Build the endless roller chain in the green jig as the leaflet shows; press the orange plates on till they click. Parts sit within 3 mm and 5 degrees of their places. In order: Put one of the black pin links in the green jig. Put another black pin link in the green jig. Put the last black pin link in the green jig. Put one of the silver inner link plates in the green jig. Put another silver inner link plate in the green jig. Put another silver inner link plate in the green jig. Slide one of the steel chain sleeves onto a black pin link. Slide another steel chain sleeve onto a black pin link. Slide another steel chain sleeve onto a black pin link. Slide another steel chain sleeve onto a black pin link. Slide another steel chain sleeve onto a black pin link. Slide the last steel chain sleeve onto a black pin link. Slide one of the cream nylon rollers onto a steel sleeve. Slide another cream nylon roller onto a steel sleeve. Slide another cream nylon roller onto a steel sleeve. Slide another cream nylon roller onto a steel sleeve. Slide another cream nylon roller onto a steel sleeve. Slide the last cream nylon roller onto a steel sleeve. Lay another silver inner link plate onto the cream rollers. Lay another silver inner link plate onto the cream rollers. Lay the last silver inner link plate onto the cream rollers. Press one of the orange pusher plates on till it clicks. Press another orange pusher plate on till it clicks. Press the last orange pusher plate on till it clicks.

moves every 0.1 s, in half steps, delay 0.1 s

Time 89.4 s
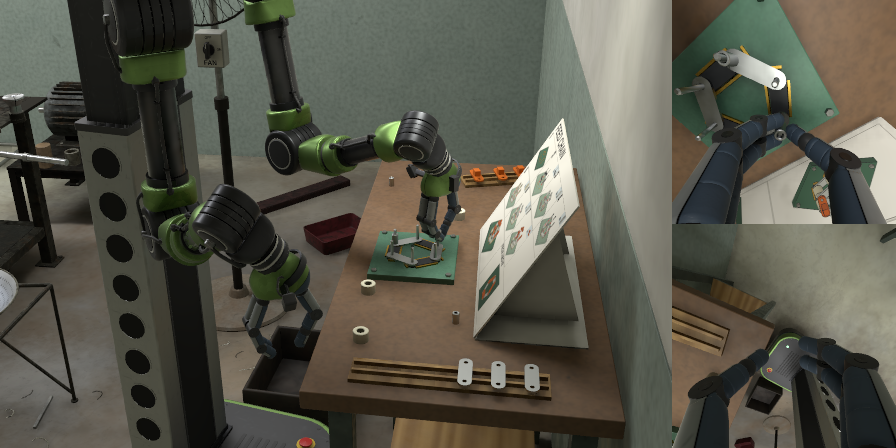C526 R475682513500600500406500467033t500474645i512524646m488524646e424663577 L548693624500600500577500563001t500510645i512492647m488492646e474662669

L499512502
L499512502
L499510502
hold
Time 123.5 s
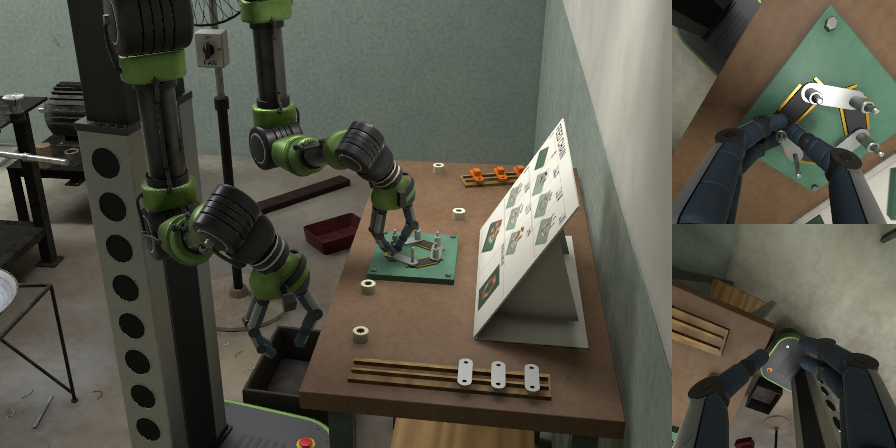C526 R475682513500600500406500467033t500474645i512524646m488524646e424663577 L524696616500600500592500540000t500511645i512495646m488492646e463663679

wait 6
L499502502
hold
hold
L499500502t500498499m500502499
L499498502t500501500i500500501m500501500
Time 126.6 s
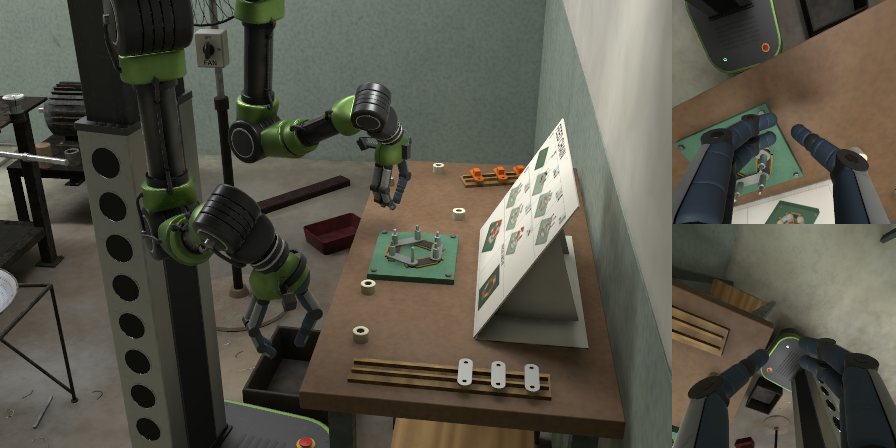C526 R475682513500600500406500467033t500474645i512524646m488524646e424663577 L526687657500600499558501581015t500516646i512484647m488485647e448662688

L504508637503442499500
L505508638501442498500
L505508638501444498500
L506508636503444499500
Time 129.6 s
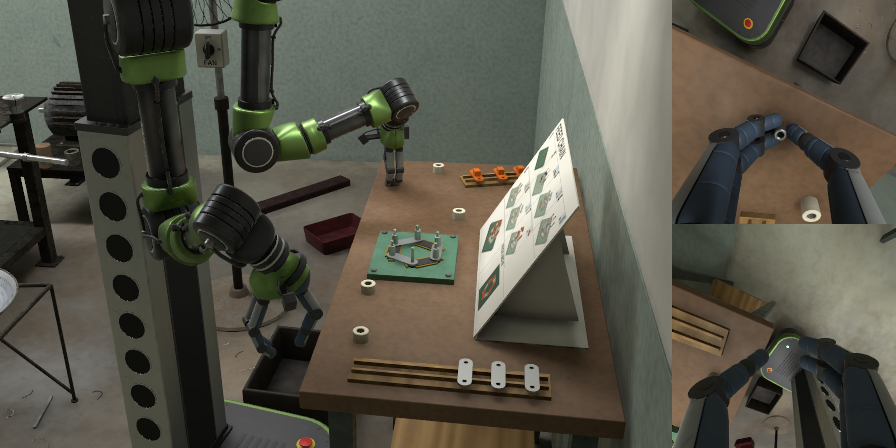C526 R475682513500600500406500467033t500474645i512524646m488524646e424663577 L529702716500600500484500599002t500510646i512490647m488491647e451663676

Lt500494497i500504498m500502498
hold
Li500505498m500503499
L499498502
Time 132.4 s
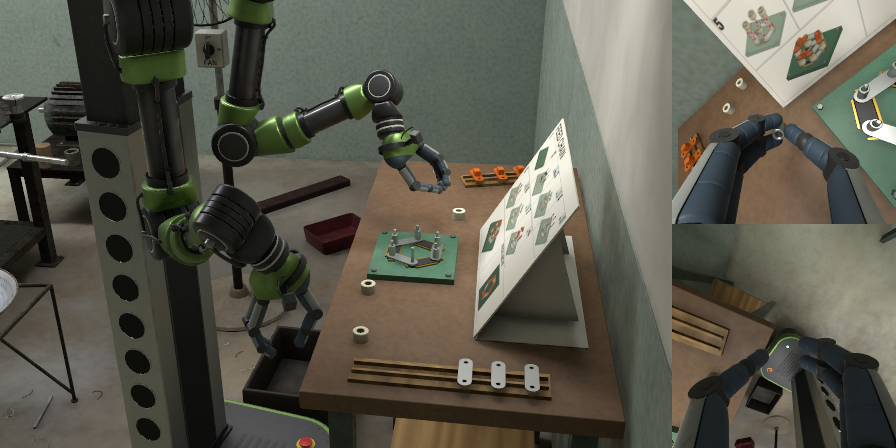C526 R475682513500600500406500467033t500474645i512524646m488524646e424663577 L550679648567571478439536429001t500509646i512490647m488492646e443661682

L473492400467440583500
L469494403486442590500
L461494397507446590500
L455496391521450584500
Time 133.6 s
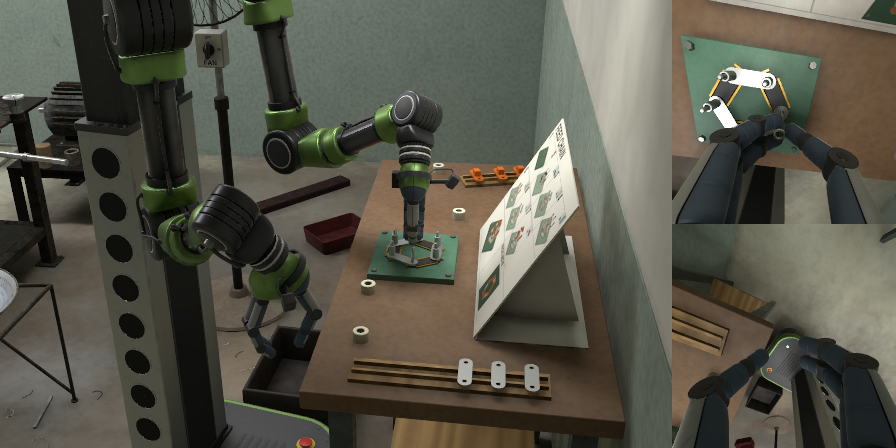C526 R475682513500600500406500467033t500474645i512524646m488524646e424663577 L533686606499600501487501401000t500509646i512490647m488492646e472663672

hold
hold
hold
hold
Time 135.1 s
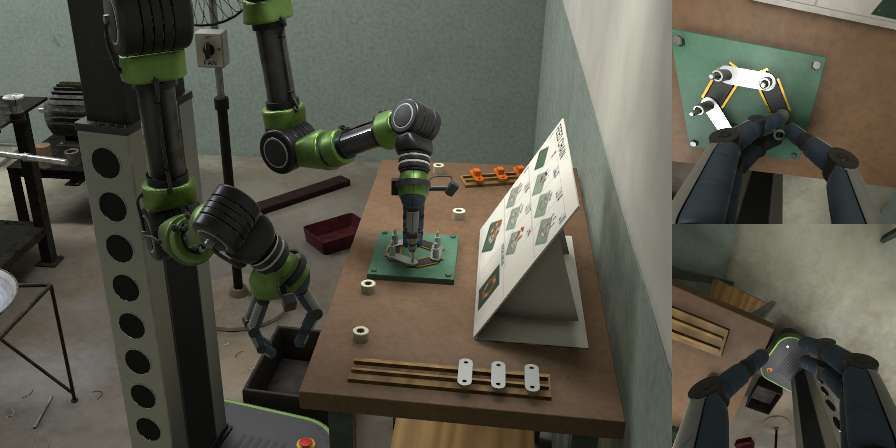C526 R475682513500600500406500467033t500474645i512524646m488524646e424663577 L533690606500600500488500401001t500509646i512490646m488492647e470663674

L499512502
L499512502
L499512502
L499512502
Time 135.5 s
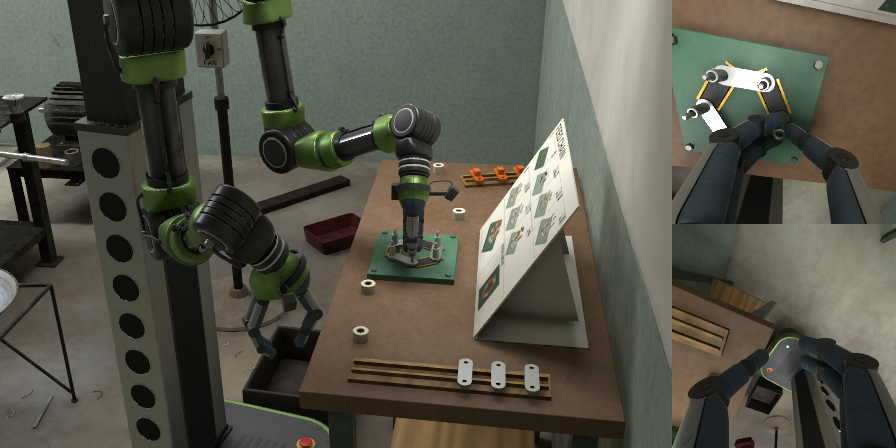C526 R475682513500600500406500467033t500474645i512524646m488524646e424663577 L533692606500600500488500401000t500509646i512490647m488492647e470663674

L498514503
L498514503
L499514502
L499512502
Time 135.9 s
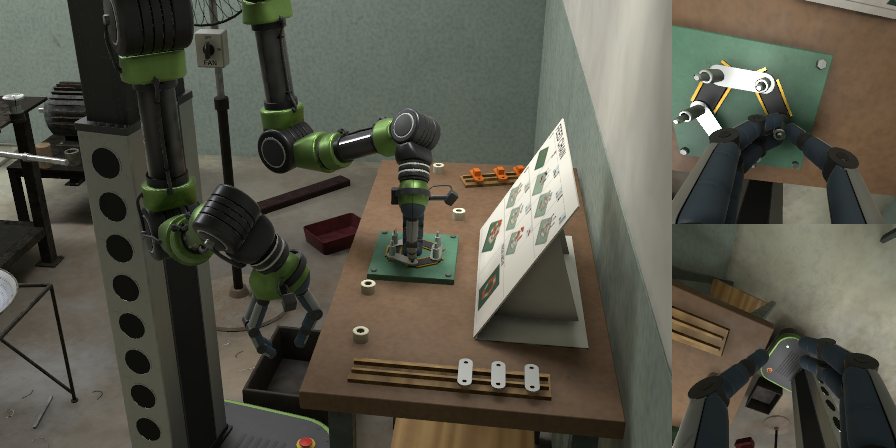C526 R475682513500600500406500467033t500474645i512524646m488524646e424663577 L533695607500600500488500401000t500509646i512490647m488492647e469663675

hold
hold
hold
L499498502t500496498m500501499
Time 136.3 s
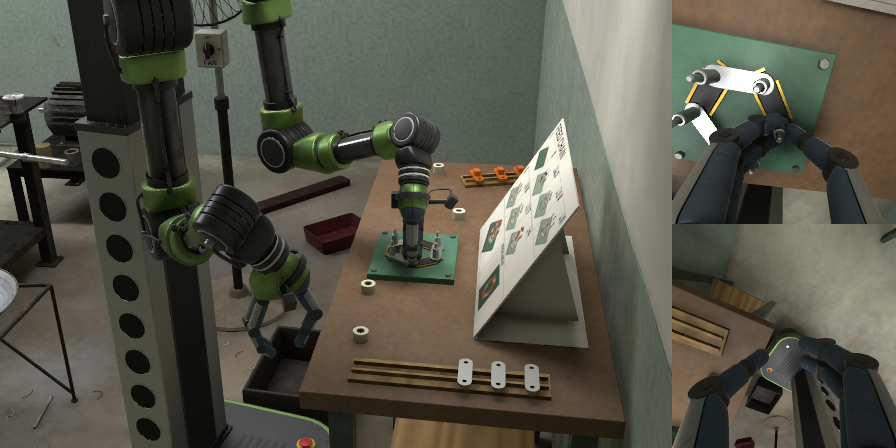C526 R475682513500600500406500467033t500474645i512524646m488524646e424663577 L533696607500600500488500401000t500509646i512490647m488492647e469663675

Lt500499500i500501500m500501500
Lt500501500i500499500m500499500
Lt500502500i500498500m500498500
Lt500503500i500497500m500496500
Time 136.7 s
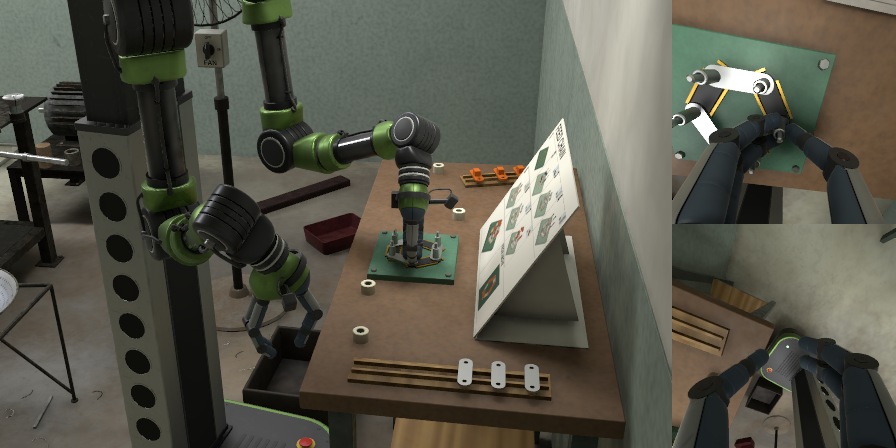C526 R475682513500600500406500467033t500474645i512524646m488524646e424663577 L533696607500600500488500401003t500510646i512488647m488491647e469663675

Lt500504500i500495500m500495500
Lt500506500i500494500m500493500
L497496501
L497486501i500500499m500497500
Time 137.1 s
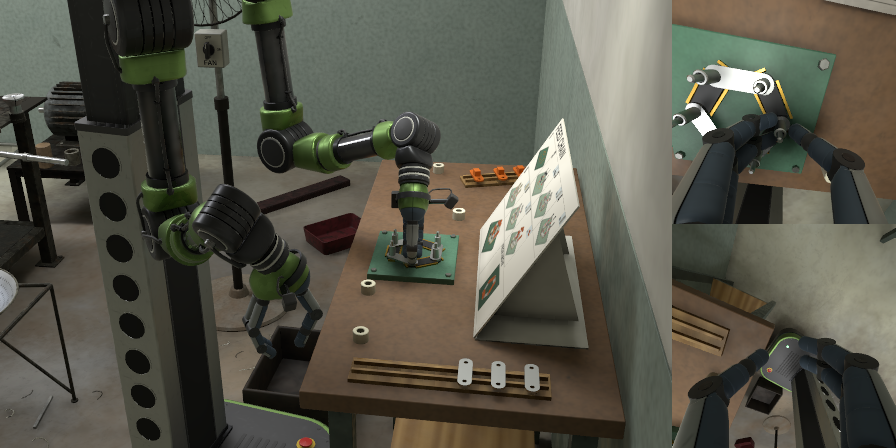C526 R475682513500600500406500467033t500474645i512524646m488524646e424663577 L533696607500600500488500401014t500516646i512483647m488485647e469663675

L499472502
L501446506500498500500
L505424510500494500500i500501500
L515420526500490500500
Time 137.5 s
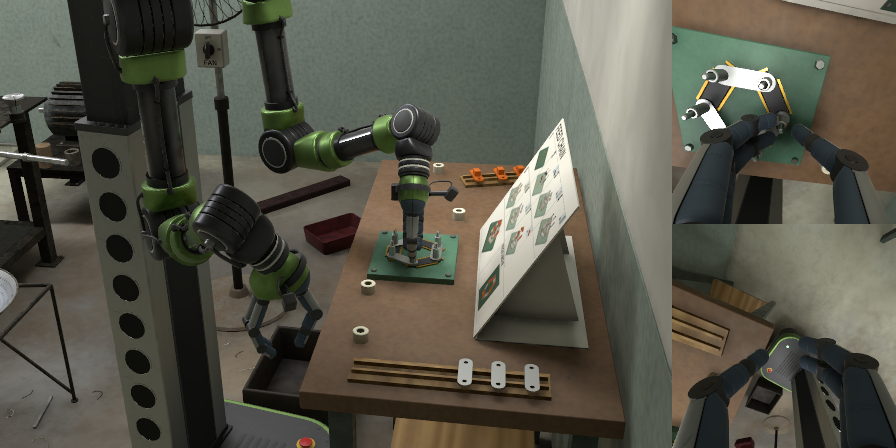C526 R475682513500600500406500467033t500474645i512524646m488524646e424663577 L533688607500600500489500401015t500517646i512484646m488484647e471663673

L524430544500486500500t500504499i500496500m500496500
L541454570500480500500t500508500i500492500m500492500
L554474591500476500500
L565490607500472500500t500505500
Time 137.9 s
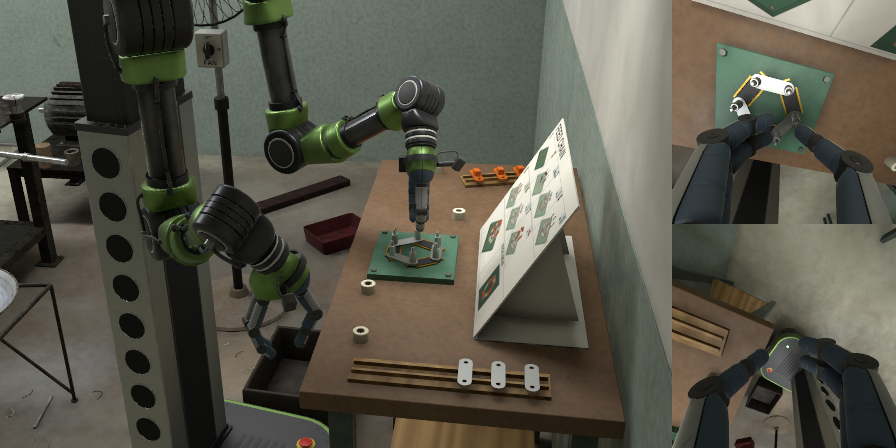C526 R475682513500600500406500467033t500474645i512524646m488524646e424663577 L539679617500600500500500400027t500523646i512478646m488478647e473663673

L570496615500470500500
L572498618503468499500
L573500617503468499500
L577500614503466499500
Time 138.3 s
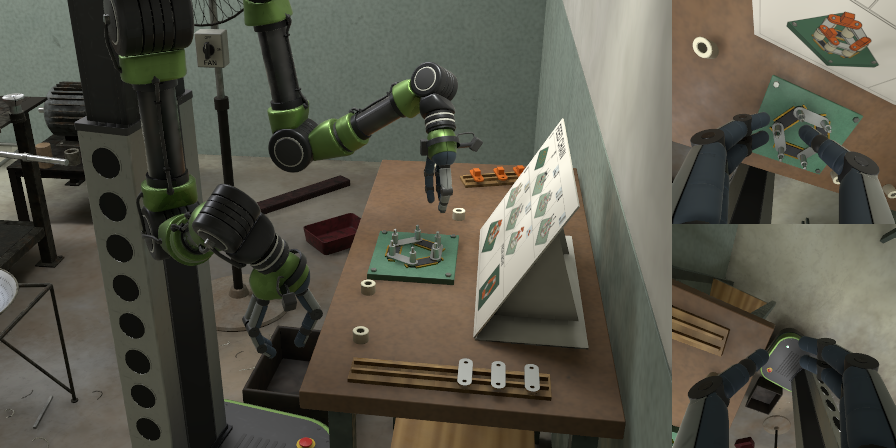C526 R475682513500600500406500467033t500474645i512524646m488524646e424663577 L552679637500600500518500402031t500525646i512476647m488476647e475663676

L580500609501466498500
L587498602501466498500
L591500592501466498500
L595498578501468498500
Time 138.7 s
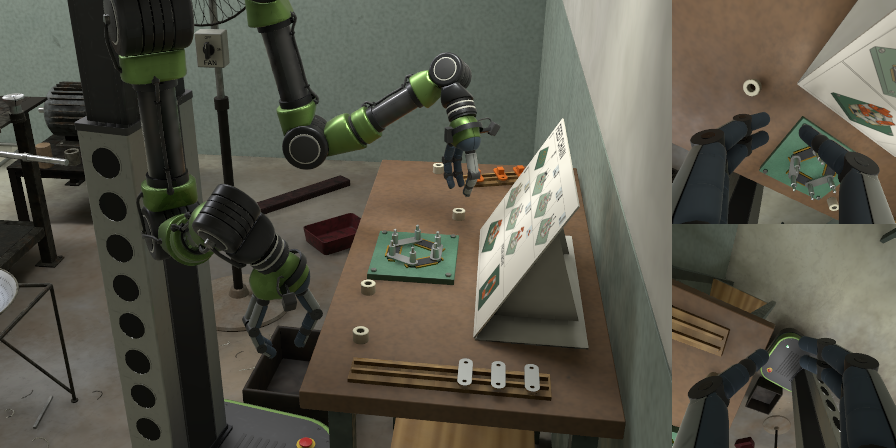C526 R475682513500600500406500467033t500474645i512524646m488524646e424663577 L567679654500600500538500407032t500525646i512476647m488476647e483661678

L597500563500470500500
L602498545501472498500
L603498527501474498500
L612498509501472498500
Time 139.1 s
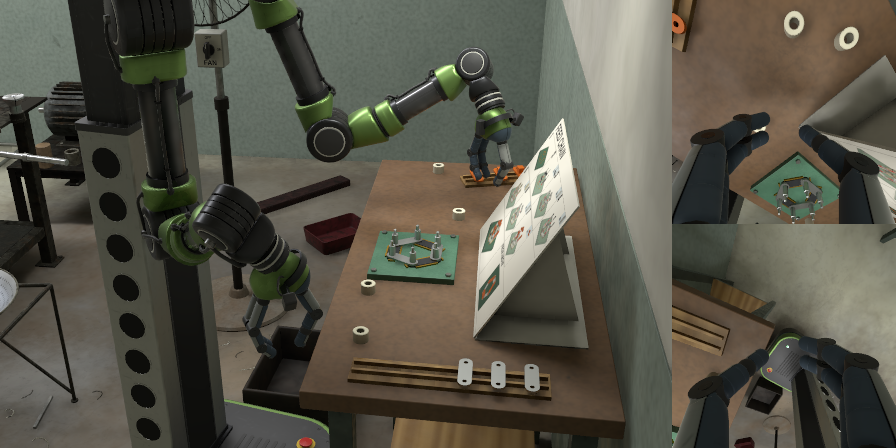C526 R475682513500600500406500467033t500474645i512524646m488524646e424663577 L584679663500600500553500415032t500525646i512476647m488476647e496658679

L619498495501470498500
L622502482501472498500
L616504476501474498500
L596512475501478498500
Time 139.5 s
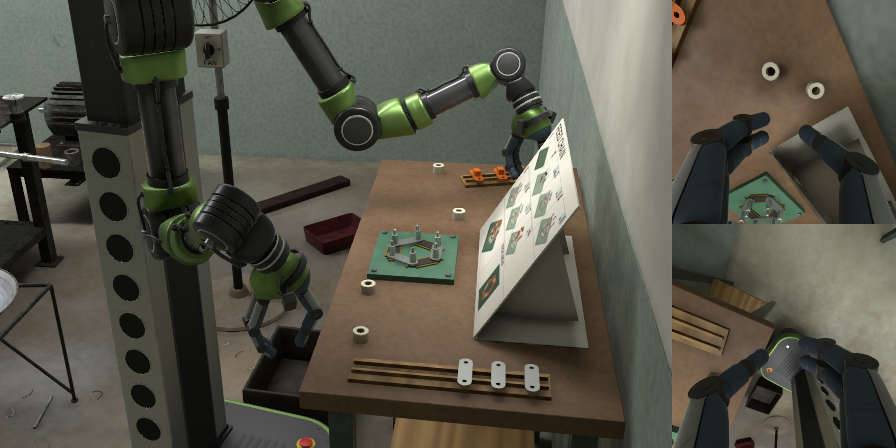C526 R475682513500600500406500467033t500474645i512524646m488524646e424663577 L602679662499600500565500424032t500525646i512476647m488476647e508652678

L573520477499482497500
L543538480499486497500
L522550483499486497500
L506548490
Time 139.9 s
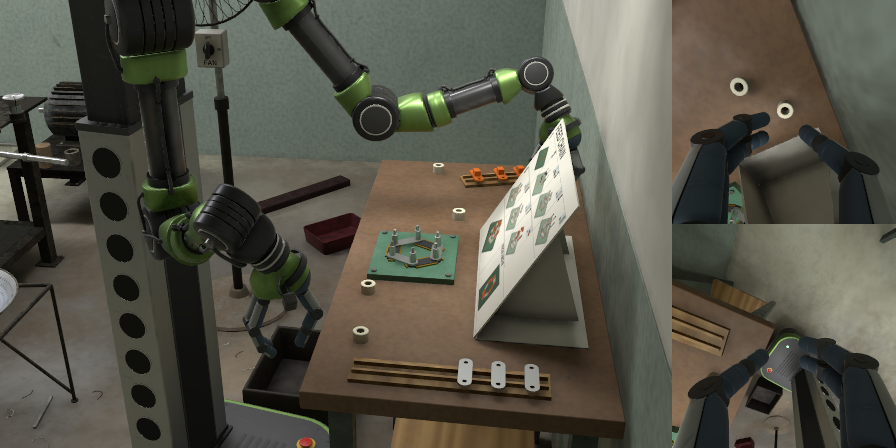C526 R475682513500600500406500467033t500474645i512524646m488524646e423663577 L615685658500600500574500432032t500525646i512476647m488476647e518646676

L500536493501492498500
L498520499
hold
L497502501
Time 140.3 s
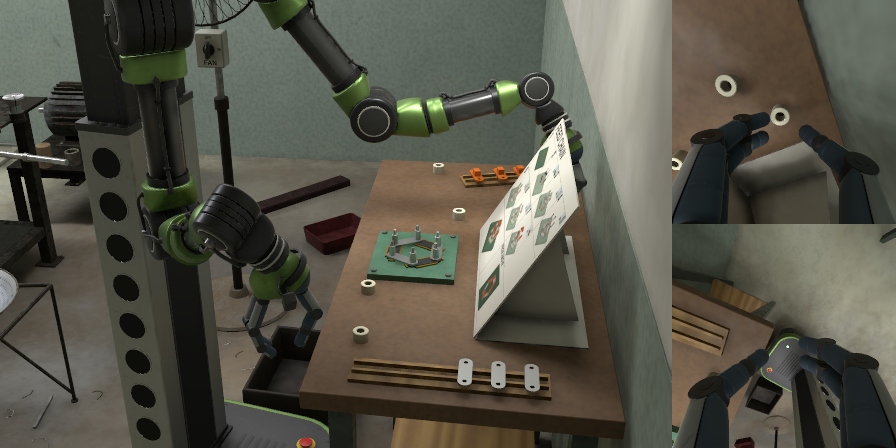C526 R475682513500600500406500467033t500474645i512524646m488524646e423663577 L616690657500600500576500435032t500525646i512476647m488476647e517647675

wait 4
L498498499
L498496499
hold
hold
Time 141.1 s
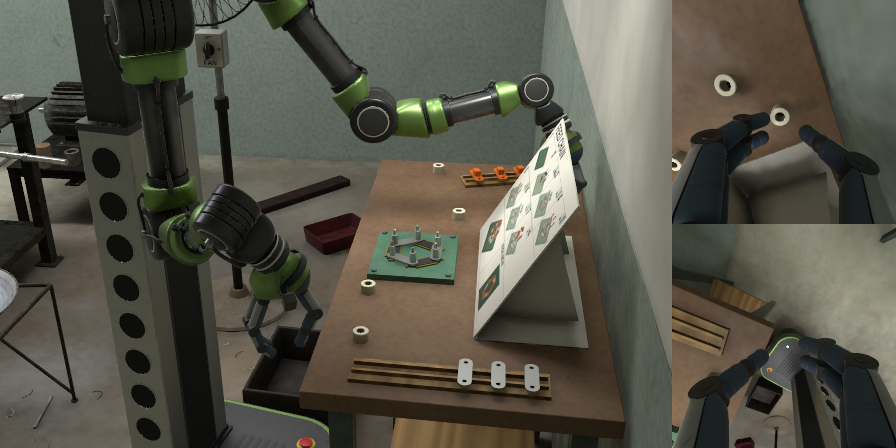C526 R475682513500600500406500467033t500474645i512524646m488524646e423663577 L615690657500600500576500435032t500525646i512476647m488476647e517647675

L497498501
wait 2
L497506501
L496516502
L493532503499502502500
L492544505
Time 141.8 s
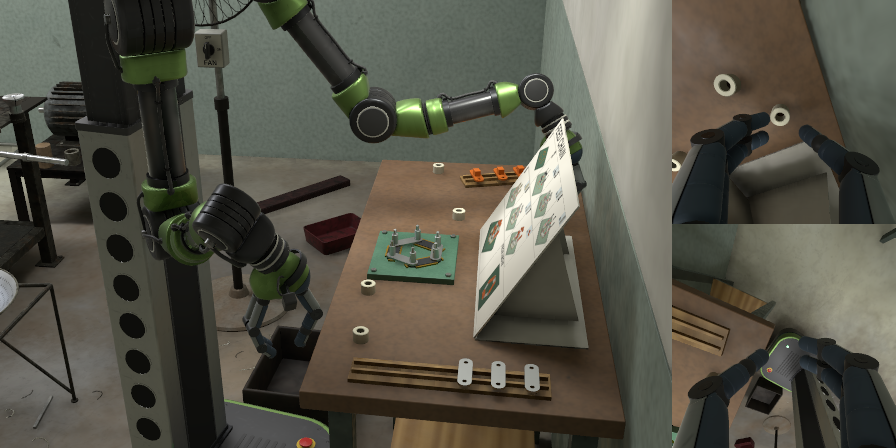C526 R475682513500600500406500467033t500474645i512524646m488524646e423663577 L615692657500600500576500435032t500525646i512476647m488476647e516647675

L492548505
L496542502
L497530501
L497520501t500496500i500504500m500504500
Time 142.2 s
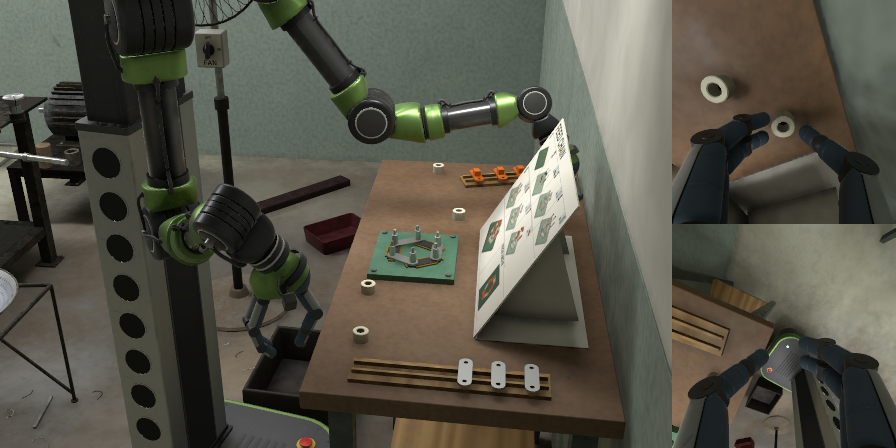C526 R475682513500600500406500467033t500474645i512524646m488524646e423663577 L614700658499600500575501434032t500525646i512476647m488476647e515647676

Lt500495500i500505500m500505500
Lt500495500i500505500m500505500
Lt500495500i500505500m500505500
L500498500498498499500t500495500i500505500m500505500
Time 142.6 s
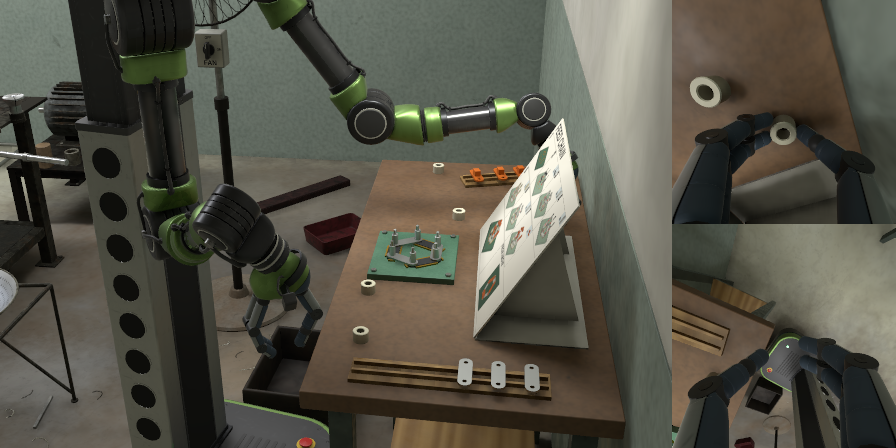C526 R475682513500600500406500467033t500474645i512524646m488524646e423663577 L614702658499600500575500434022t500520646i512481647m488481647e515648676

Lt500499500i500501500m500505500
Lt500497499i500502499m500502499
Lt500493497i500505498m500505498
Lt500488495i500508497m500507497
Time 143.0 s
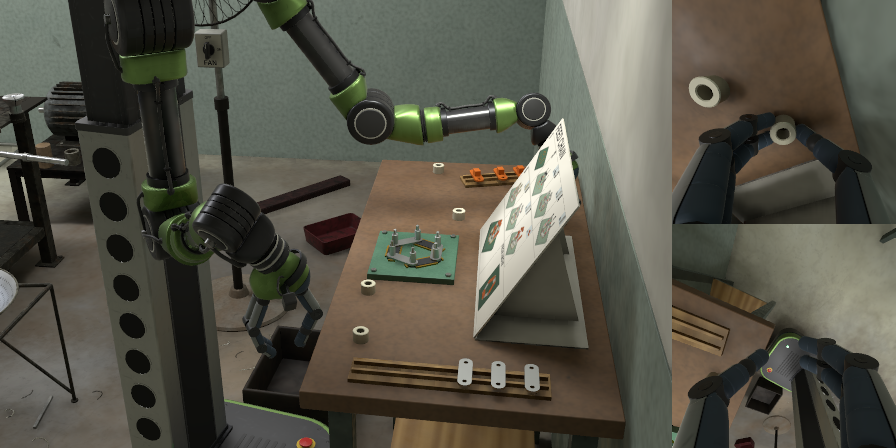C526 R475682513500600500406500467033t500474645i512524646m488524646e423663577 L615702658500600499576500435020t500519646i512482647m488483647e515648676

Lm500508497
L497496501i500509497
L497486501m500509497
L497472501
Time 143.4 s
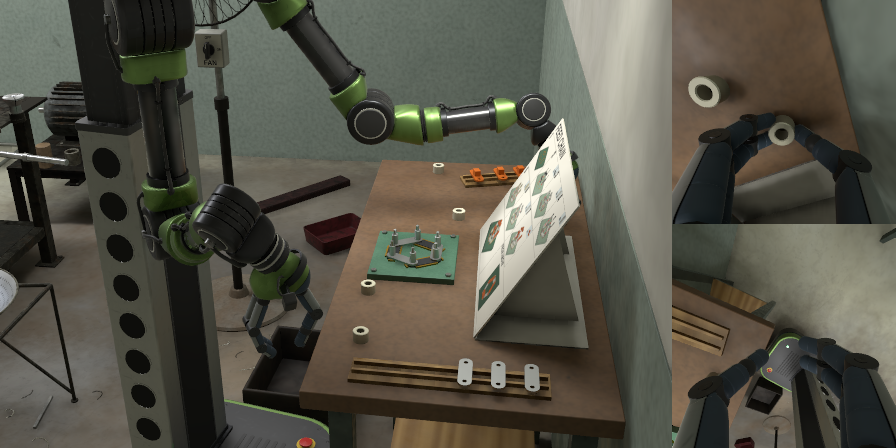C526 R475682513500600500406500467033t500474645i512524646m488524646e423663577 L614701658500600499576500435017t500517645i512483646m488483647e515648676

L496448502500502500500
L495430504
L491424511499504502500
L482434514498504503500
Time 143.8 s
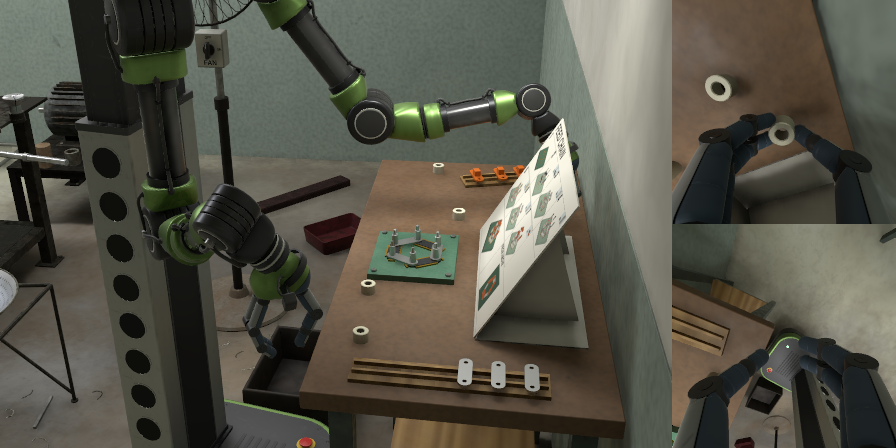C526 R475682513500600500406500467033t500474645i512524646m488524646e423663577 L614695658500600499575500434017t500517645i512483646m488483647e515648676

L457452520498506503500
L429468524497506505500
L399482526497508505500
L381490524497508505500
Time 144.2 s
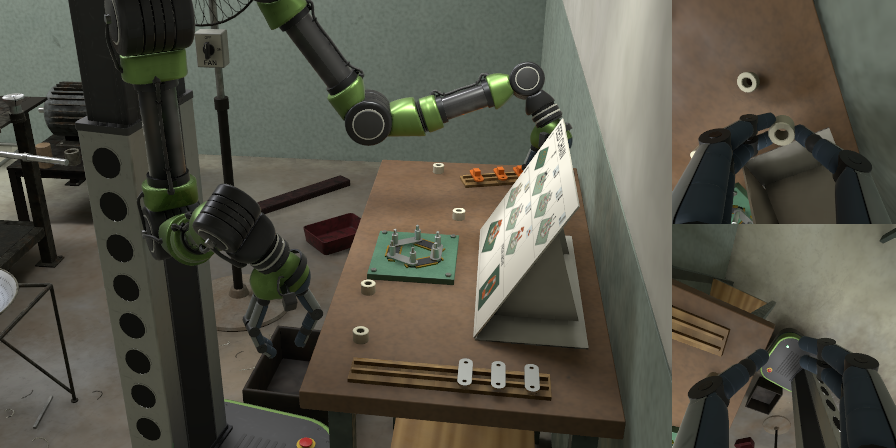C526 R475682513500600500406500467033t500474645i512524646m488524646e423663577 L608685661498600498573500432017t500517645i512483646m488483647e512650677

L372496519496510507500
L373498510496510507500
L375500497496510507500
L374500482496510507500
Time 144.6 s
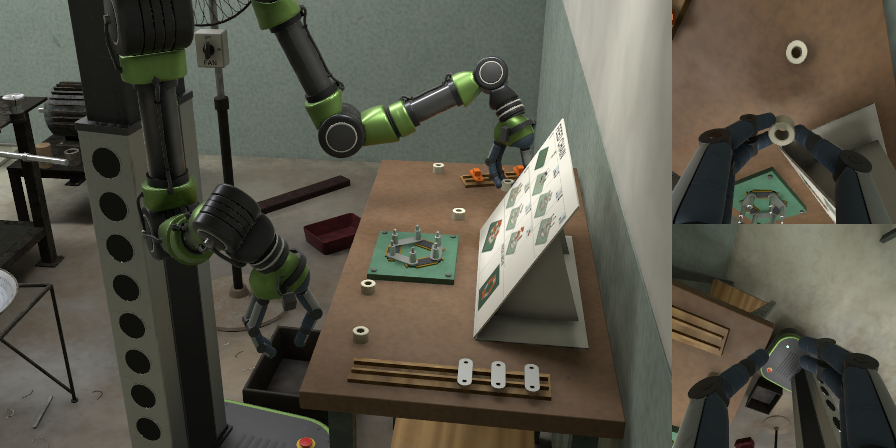C526 R475682513500600500406500467033t500474645i512524646m488524646e424663577 L585684664495600496569500428017t500517645i512483646m488483647e493659679

L373500465495510508500
L375500450495512508500
L381500437495512508500
L387500429495512508500
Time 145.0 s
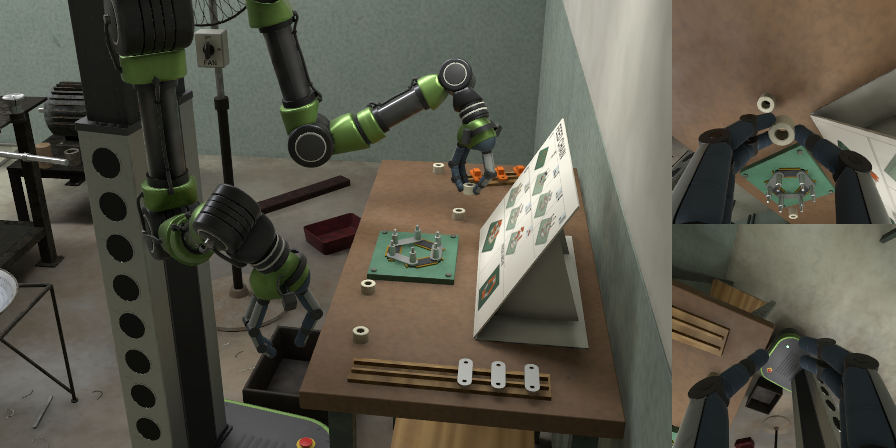C526 R475682513500600500406500467033t500474645i512524646m488524646e424663577 L564684658491599493565501424017t500517645i512483646m488483647e476663679

L392500420493510507500
L395500415494510506500
L398498415494508506500
L402498415494508506500t500491497
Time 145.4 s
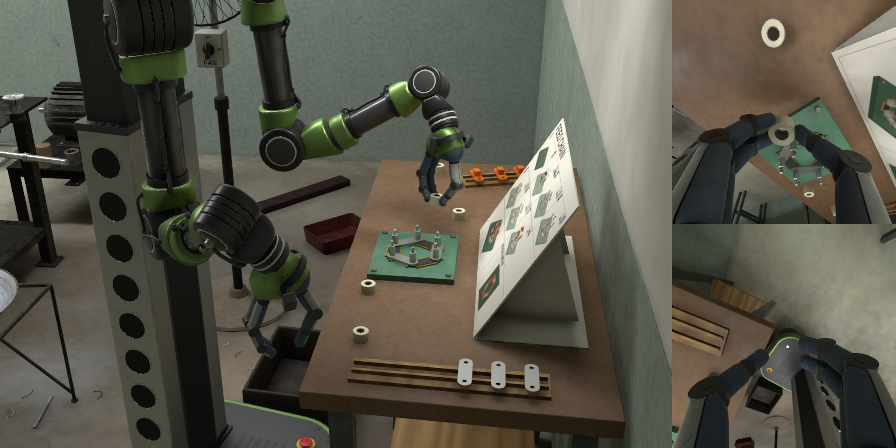C526 R475682513500600500406500467033t500474645i512524646m488524646e424663577 L545684644487599491560501420017t500517645i512483646m488483647e463663679

L410500422494508506500
L422506432495508504500
L443514452
L463524469496504502500
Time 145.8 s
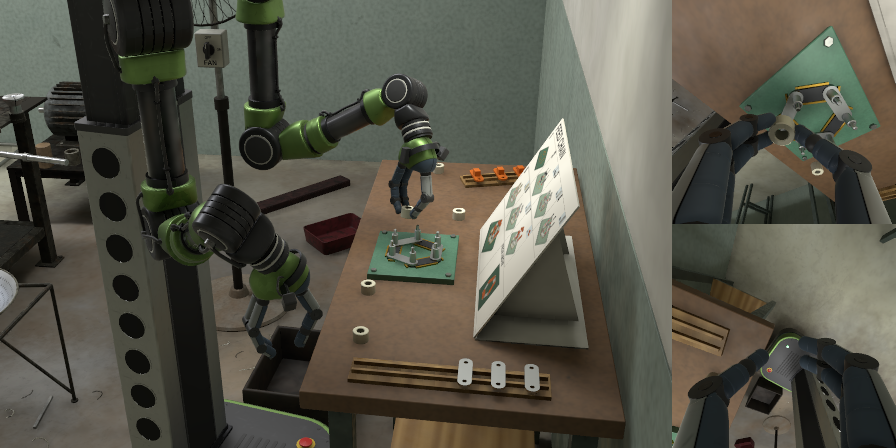C526 R475682513500600500406500467033t500474645i512524646m488524646e424663577 L532684632484598490556501417017t500517645i512483646m488483647e457663682

L481526486
L492526495
hold
L499508502
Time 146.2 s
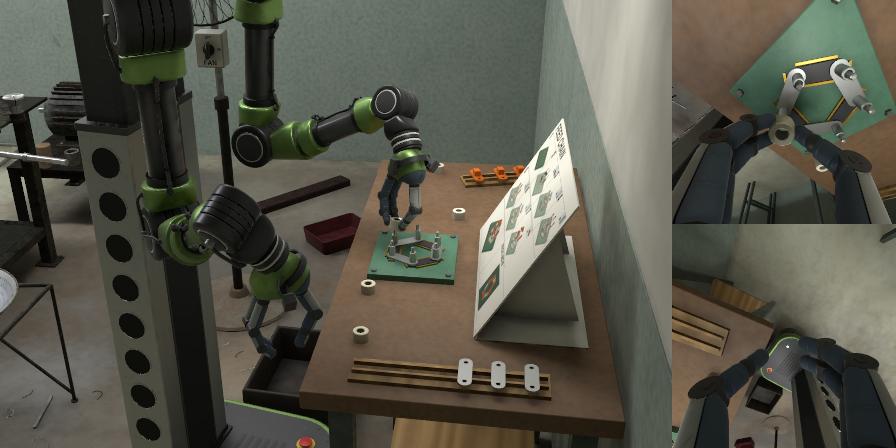C526 R475682513500600500406500467033t500474645i512524646m488524646e424663577 L527689628483598489555500416017t500517645i512483646m488483647e453663684

hold
hold
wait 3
L497502501
L496506502
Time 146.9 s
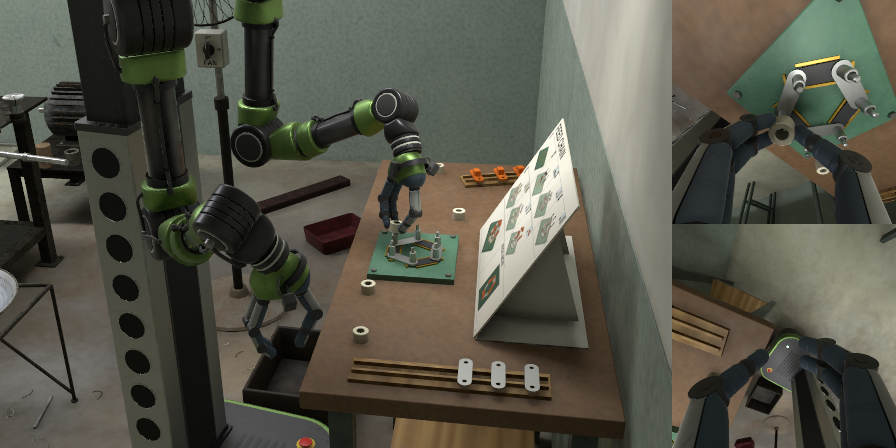C526 R475682513500600500406500467033t500474645i512524646m488524646e424663577 L527690628483598488555500416017t500517645i512483646m488483647e453663684

hold
L496504502
L497502501
L496504500
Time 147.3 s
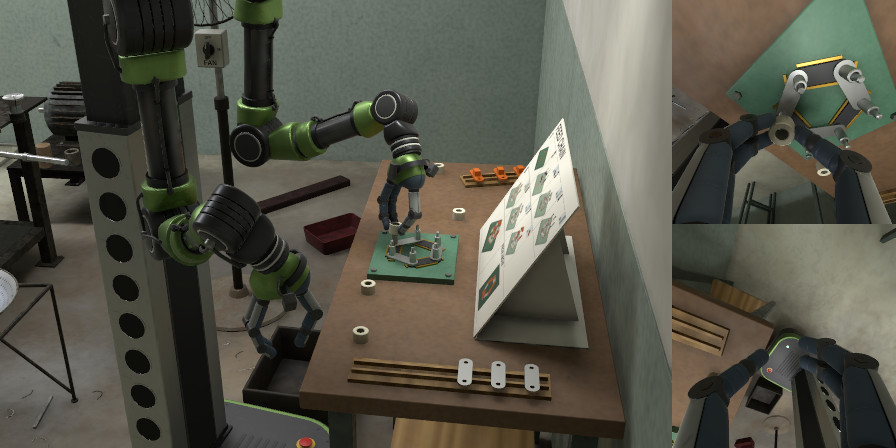C526 R475682513500600500406500467033t500474645i512524646m488524646e424663577 L527691628483598488555500416017t500517645i512483646m488483647e452663684

L494504499504500493500
L494506499509500486500
L494506499512500481500
L494508499512498481500
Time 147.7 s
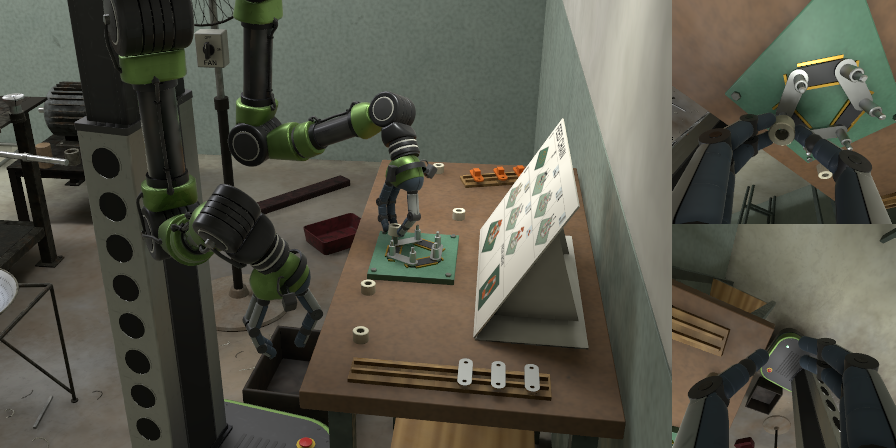C526 R475682513500600500406500467033t500474645i512524646m488524646e424663577 L526692628487599491555500416017t500517645i512483646m488483647e450662686

L496510500511498483500
L497512498510500485500t500492498m500510496
L497512501507500488500
L497512501505500492500
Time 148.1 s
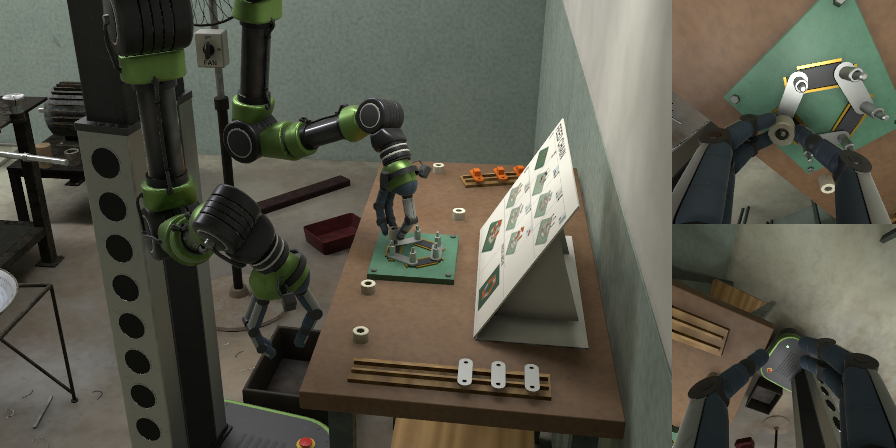C526 R475682513500600500406500467033t500474645i512524646m488524646e424663577 L526694627497600498555500417017t500518645i512483646m488484646e448662689

L497512501
L497512501
hold
hold
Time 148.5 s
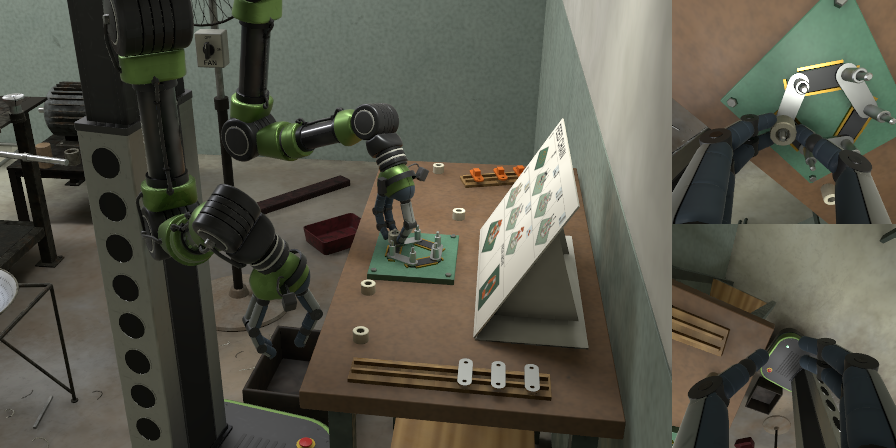C526 R475682513500600500406500467033t500474645i512524646m488524646e424663577 L526696628500600500555500417017t500519645i512484646m488484646e448662690

hold
Lt500492498i500506498m500506498
L499498502t500497499i500502499m500502499
Lt500501500i500499500m500499500
Lt500502500i500498500m500498500
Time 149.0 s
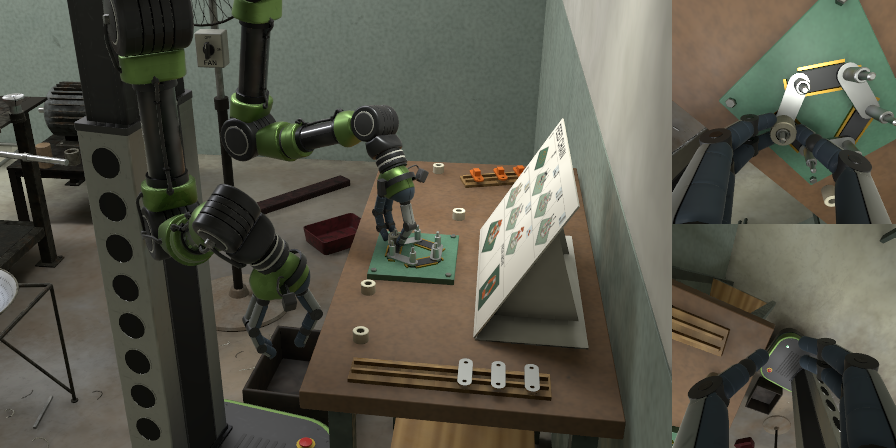C526 R475682513500600500406500467033t500474645i512524646m488524646e424663577 L526696628500600500555500417019t500519646i512483646m488483646e447662690

Lt500503500i500497500m500497500
L499496502t500504500i500496500m500496500
L499486502t500504500i500495500m500495500
L499474502
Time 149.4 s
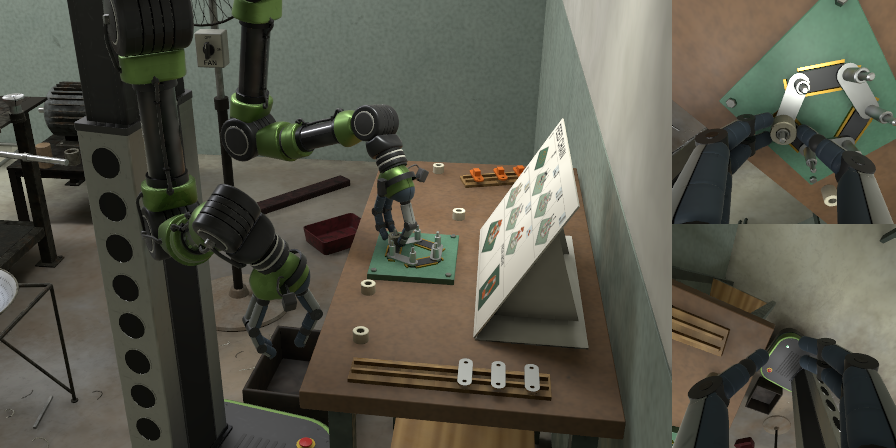C526 R475682513500600500406500467033t500474645i512524646m488524646e424663577 L526695628500600500555500417027t500524646i512479646m488479646e448662690

L500456504m500497500
L501444513
L512446538
L521462568500498500500
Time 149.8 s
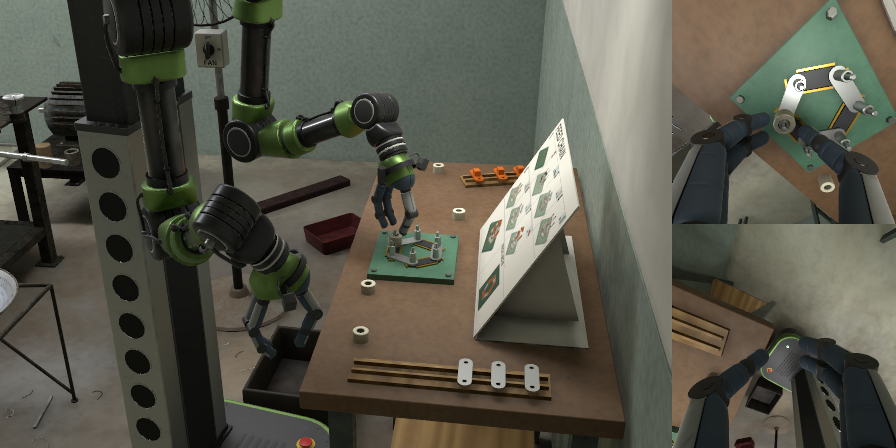C526 R475682513500600500406500467033t500474645i512524646m488524646e424663577 L526687629500600499555500417031t500525646i512477646m488476646e449662688

L530482599
L534496618501496498500
L538504628503496499500
L541506630503494499500
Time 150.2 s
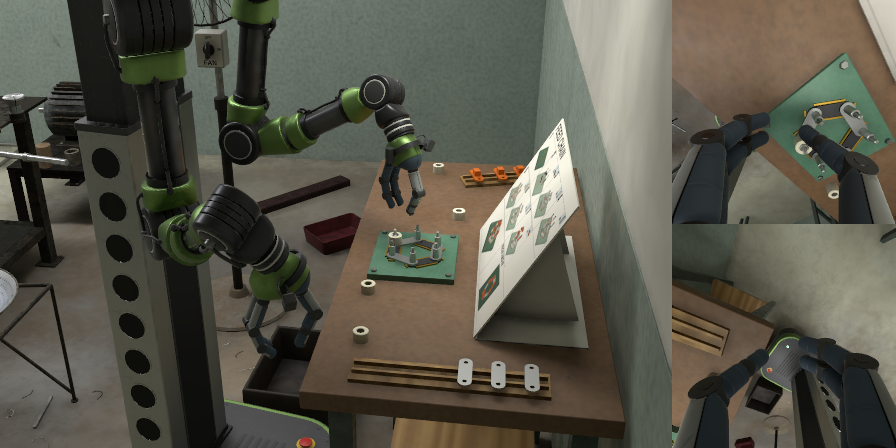C526 R475682513500600500406500467033t500474645i512524646m488524646e424663577 L532685648500600499557499418031t500525646i512476646m488476646e445662684

L541506630
L541506630500494500500
L541508630
L543506631501494498500
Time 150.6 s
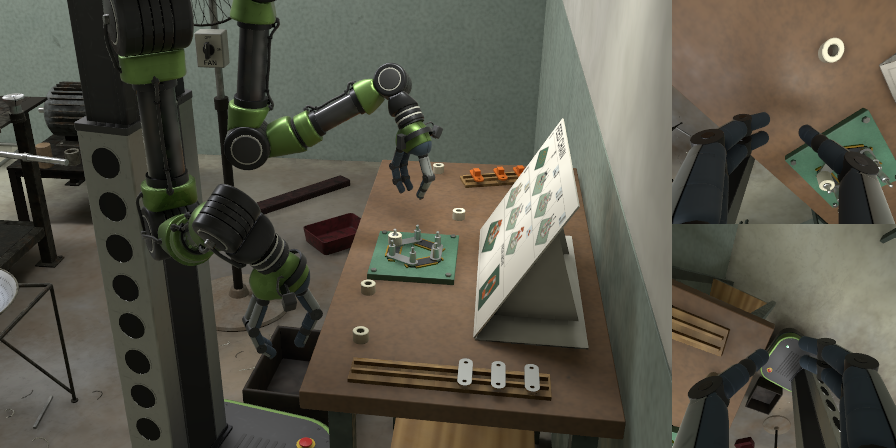C526 R475682513500600500406500467033t500474645i512524646m488524646e424663577 L539686667500600499559499419031t500525646i512476646m488476646e447662679

L540508632503494499500
L540506632503494499500
L540506632
L541506630503496499500
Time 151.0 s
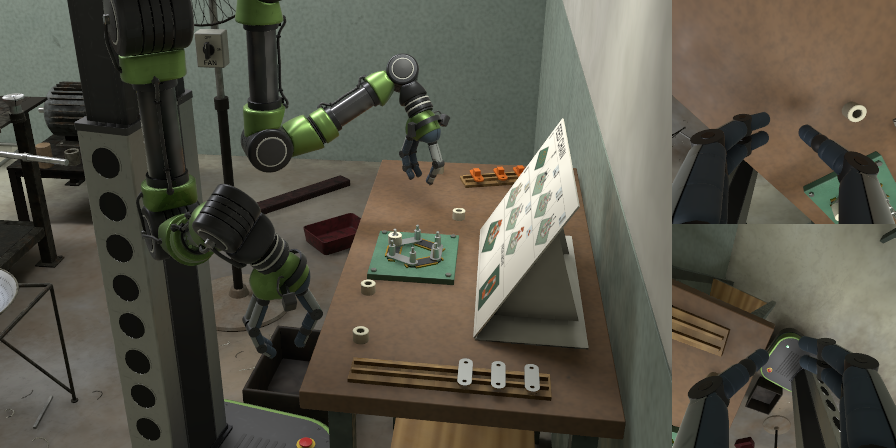C526 R475682513500600500406500467033t500474645i512524646m488524646e424663577 L547688692500600499562499421031t500525646i512476646m488476646e461663678

L541506630503494499500
L540506629
L539506626500494500500
L536506619
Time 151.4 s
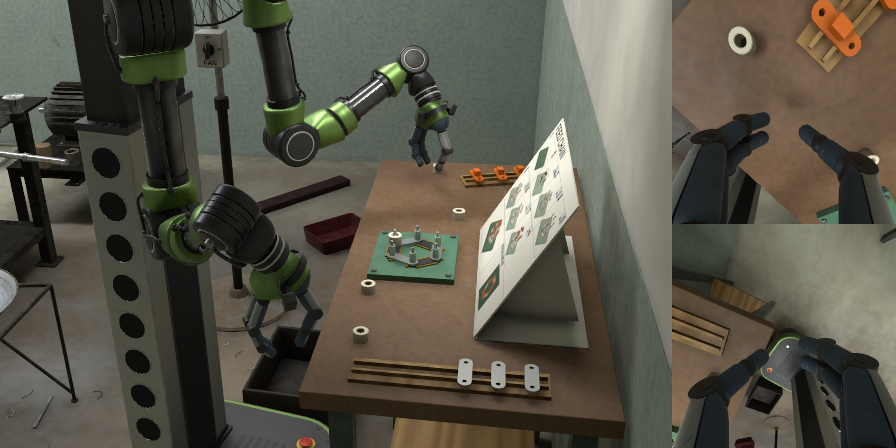C526 R475682513500600500406500467033t500474645i512524646m488524646e424663577 L554689712500600500564500423031t500525646i512476646m488476646e470663684

L532504603502496501500
L525502584503498499500
L517500560503498499500
L511500540
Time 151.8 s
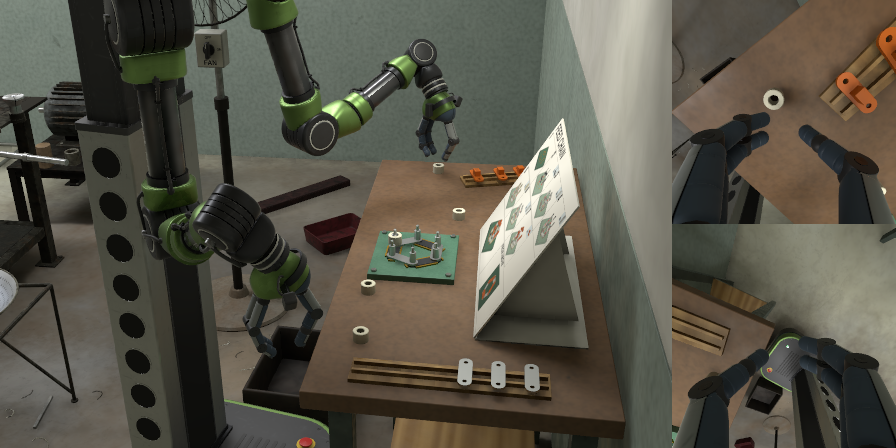C526 R475682513500600500406500467033t500474645i512524646m488524646e424663577 L560690730500600500566500424031t500525646i512476646m488476646e482660694

L504498519
hold
L499498502
hold
hold
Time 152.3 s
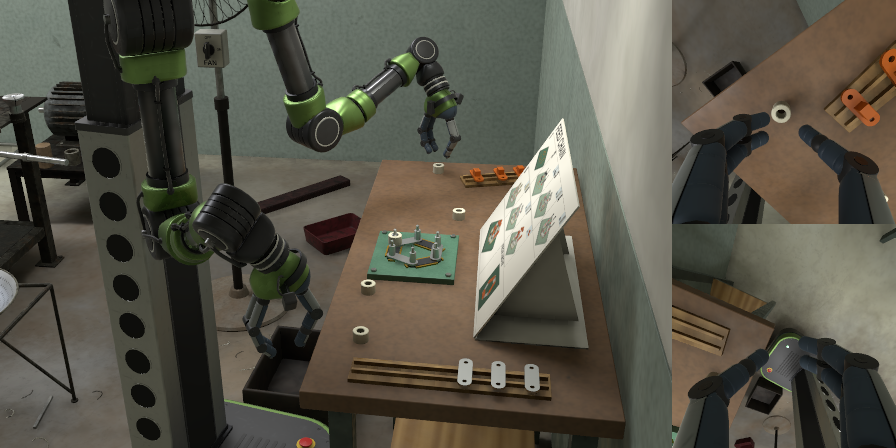C526 R475682513500600500406500467033t500474645i512524646m488524646e424663577 L560690733500600500566500425031t500525646i512476646m488476646e484660696

L497506501
L499516502
L500532504
L500542507
L499546506
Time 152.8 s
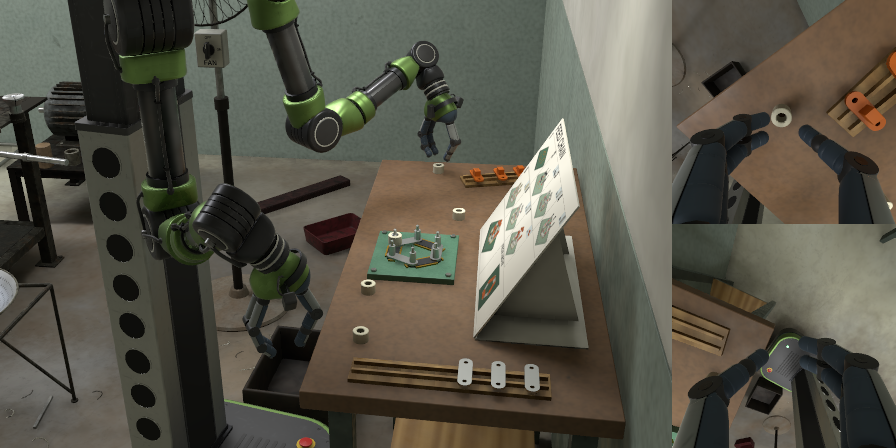C526 R475682513500600500406500467033t500474645i512524646m488524646e424663577 L561695733500600500566500425031t500525646i512476646m488476646e483660695

L498542503
L499532502
L497520501t500495500i500504500m500503500
L497510501m500504500
